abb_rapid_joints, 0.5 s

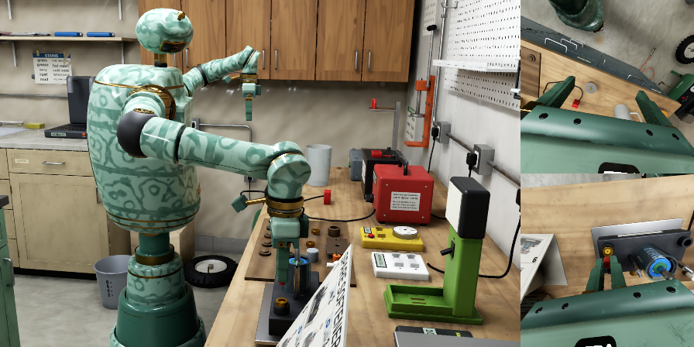R joints 84 88 -89 76 121 -97 19, 358 -637 133, -1 0 -100, 1 100 0, 12. L joints 135 79 -107 130 157 -129 98, 309 340 310, 0 0 -100, 0 100 0, 110. Torso joints 415. Base. Camera 276 -1489 542, 4 97 -24, 100 -4 1
T_ROB_R: MoveAbsJ [83.7,87.6,-89.5,76.5,121.3,-97.3,18.8], vmax, fine, tool0;
T_ROB_R: g_MoveTo 12.3;
T_ROB_L: MoveAbsJ [134.7,79.2,-107.3,129.8,156.9,-128.9,98.1], vmax, fine, tool0;
T_ROB_L: g_MoveTo 110.0;
Set_torso [414.6];
Set_base [0.0,0.0,0.0];

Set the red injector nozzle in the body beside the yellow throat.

T_ROB_R: MoveAbsJ [82.1,87.4,-90.3,76.5,120.1,-93.2,17.1], vmax, fine, tool0;
T_ROB_R: g_MoveTo 7.4;
T_ROB_L: MoveAbsJ [134.7,79.1,-107.3,129.8,156.9,-128.8,98.2], vmax, fine, tool0;
Set_base [0.0,-0.2,0.0];
